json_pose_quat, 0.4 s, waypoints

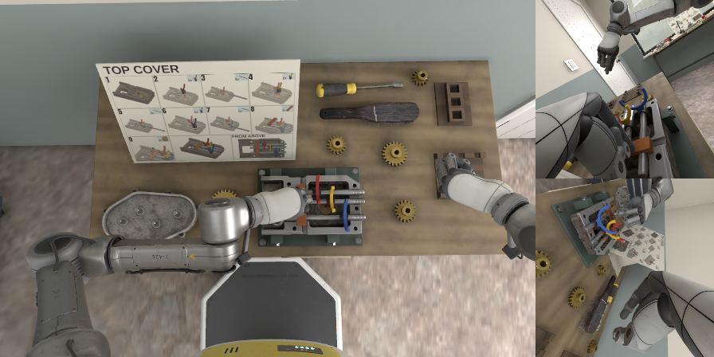R 457 -393 195, 72 -17 -68, 21 98 -2, 6, tips 16 35 134, 17 67 136, 7 47 80, -11 44 71. L 373 -72 91, 7 -33 -94, -30 89 -33, 0, tips 22 -47 87, 20 -43 131, 6 -47 80, -11 -43 72. Base. Camera 273 -6 1051, 18 1 -98, -1 -100 -1
{"right": {"position": [0.457, -0.393, 0.195], "rotation": [0.398, 0.091, 0.911, -0.053], "gripper": 0.006, "thumb": [0.016, 0.035, 0.134], "index": [0.017, 0.067, 0.136], "middle": [0.007, 0.047, 0.080], "ring": [-0.011, 0.044, 0.071]}, "left": {"position": [0.373, -0.072, 0.091], "rotation": [0.009, -0.158, 0.973, -0.170], "gripper": 0.000, "thumb": [0.022, -0.047, 0.087], "index": [0.020, -0.043, 0.131], "middle": [0.006, -0.047, 0.080], "ring": [-0.011, -0.043, 0.072]}, "base": [0.000, 0.000, 0.000]}

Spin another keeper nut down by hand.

{"right": {"position": [0.459, -0.392, 0.195], "rotation": [0.404, 0.091, 0.909, -0.053], "gripper": 0.007, "thumb": [0.016, 0.034, 0.134], "index": [0.016, 0.067, 0.136], "middle": [0.006, 0.047, 0.080]}, "left": {"position": [0.390, -0.080, 0.091], "rotation": [0.010, -0.159, 0.973, -0.170], "thumb": [0.022, -0.048, 0.087], "index": [0.019, -0.052, 0.134], "middle": [0.006, -0.047, 0.081], "ring": [-0.011, -0.043, 0.071]}}
